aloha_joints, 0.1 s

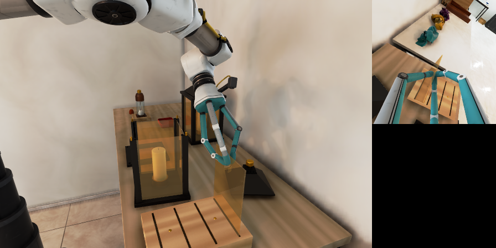R joints 101 35 -118 75 -108 103 45, 584 -393 985, -9 -70 -71, -99 13 0, 0, tips 0 -7 199, 4 3 199, -4 3 199. Torso joints 401. Camera 295 -761 1250, 41 84 -35, 90 -44 -1
[1.764, 0.607, -2.057, 1.309, -1.882, 1.803, 0.788, 0.00, 0.000, -0.007, 0.199, 0.004, 0.003, 0.199, -0.004, 0.003, 0.199, 0.401]

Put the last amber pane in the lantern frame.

[1.813, 0.619, -2.047, 1.327, -1.869, 1.843, 0.763, 0.25, 0.000, 0.020, 0.187, -0.028, -0.017, 0.180, 0.027, -0.016, 0.180, 0.401]
